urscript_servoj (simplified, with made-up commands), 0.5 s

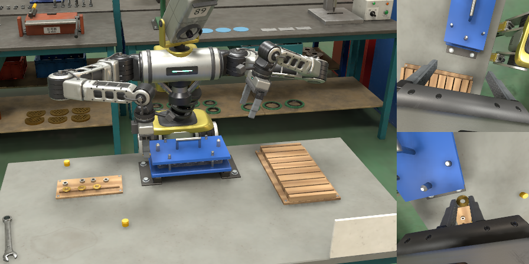R joints 97 46 -93 115 96 -91 -21, 390 -160 130, 0 0 -100, 100 1 0, 27. L joints 84 67 -54 128 116 -98 -23, 313 202 234, 1 -31 -95, -100 -1 -1, 110. Torso joints 403. Base. Camera 1961 -243 1002, -88 14 -45, 16 99 1
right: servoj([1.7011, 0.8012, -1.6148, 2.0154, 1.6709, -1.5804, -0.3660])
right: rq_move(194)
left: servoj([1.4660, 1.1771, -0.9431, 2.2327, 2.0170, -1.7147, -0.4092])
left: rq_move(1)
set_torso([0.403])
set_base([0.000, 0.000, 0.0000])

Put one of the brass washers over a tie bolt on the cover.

right: servoj([1.6822, 0.3798, -1.5732, 1.8470, 1.6803, -1.5797, -0.1115])
right: rq_move(255)
left: servoj([1.4642, 1.1788, -0.9434, 2.2337, 2.0167, -1.7143, -0.4097])
set_base([0.000, 0.000, -0.0002])
